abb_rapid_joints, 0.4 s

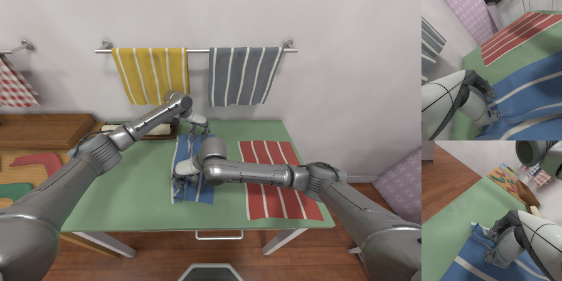R joints 48 26 -68 118 49 -64 9, 457 99 835, 0 0 -100, 11 99 0, 26, tips 15 29 134, 25 72 135, 6 72 135, -11 73 131. L joints 58 28 -48 74 79 -71 -37, 716 61 853, -1 9 -100, -13 99 9, 27, tips 15 -29 134, 25 -72 135, 6 -72 135, -11 -73 132. Torso joints 727. Base. Head 0 46. Camera 137 0 1426, 69 0 -72, 0 -100 0
T_ROB_R: MoveAbsJ [47.6,26.2,-68.4,118.1,49.0,-64.0,8.8], vmax, fine, tool0;
T_ROB_R: g_MoveTo 26.2;
T_ROB_R: Set_thumb [15.1,29.3,133.7];
T_ROB_R: Set_index [25.0,71.7,135.3];
T_ROB_R: Set_middle [6.4,71.7,135.5];
T_ROB_R: Set_ring [-11.5,72.7,131.5];
T_ROB_L: MoveAbsJ [58.4,27.6,-48.4,73.8,79.1,-70.9,-37.4], vmax, fine, tool0;
T_ROB_L: g_MoveTo 26.5;
T_ROB_L: Set_thumb [15.0,-29.2,134.2];
T_ROB_L: Set_index [24.6,-71.6,135.2];
T_ROB_L: Set_middle [6.4,-72.2,135.4];
T_ROB_L: Set_ring [-11.1,-72.9,131.5];
Set_torso [726.6];
Set_base [0.0,0.0,0.0];
Set_head [0.0,45.8];

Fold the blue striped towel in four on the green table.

T_ROB_R: MoveAbsJ [49.9,27.0,-67.5,120.3,51.0,-67.0,10.5], vmax, fine, tool0;
T_ROB_R: g_MoveTo 29.9;
T_ROB_R: Set_thumb [15.1,27.3,133.7];
T_ROB_R: Set_index [25.0,74.2,135.3];
T_ROB_R: Set_middle [6.4,74.3,135.5];
T_ROB_R: Set_ring [-11.5,74.2,131.5];
T_ROB_L: MoveAbsJ [59.0,26.8,-49.8,73.8,77.6,-71.4,-35.7], vmax, fine, tool0;
T_ROB_L: g_MoveTo 30.6;
T_ROB_L: Set_thumb [15.0,-27.6,134.2];
T_ROB_L: Set_index [24.6,-73.1,135.2];
T_ROB_L: Set_middle [6.4,-73.8,135.4];
T_ROB_L: Set_ring [-11.1,-74.4,131.5];
Set_base [0.1,0.0,0.0];
